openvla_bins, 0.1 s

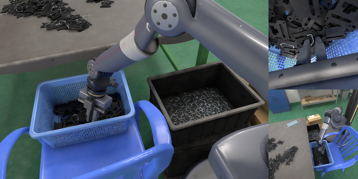R -162 114 785, -24 82 52, 88 41 -24, 13. Camera 1117, -6 -71 -70

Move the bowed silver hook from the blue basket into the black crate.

127 129 129 128 128 128 30
